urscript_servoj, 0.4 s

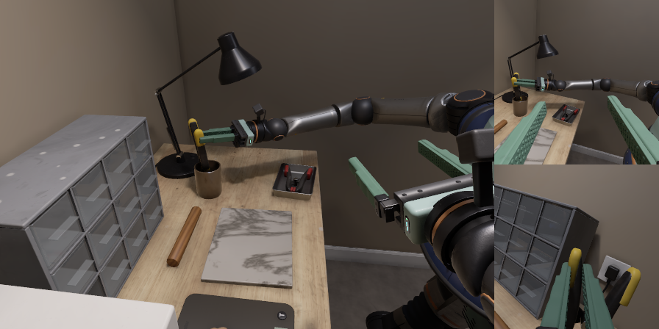R joints 70 46 -76 72 -138 -13 21, 714 -208 206, 84 53 9, 50 -83 25, 14. L joints 30 55 16 121 -48 72 -12, 341 187 375, 20 -98 -7, -95 -21 23, 80. Torso joints 342. Camera 466 581 579, 14 -86 -49, -99 -15 -2
servoj([1.2170, 0.8009, -1.3324, 1.2511, -2.4124, -0.2302, 0.3612]) # right
rq_move(211) # right
servoj([0.5295, 0.9529, 0.2728, 2.1070, -0.8370, 1.2561, -0.2066]) # left
rq_move(0) # left
set_torso([0.342])

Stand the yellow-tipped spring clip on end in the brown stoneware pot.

servoj([1.0817, 0.7672, -1.2977, 1.1767, -2.4004, -0.3418, 0.2719]) # right
rq_move(255) # right
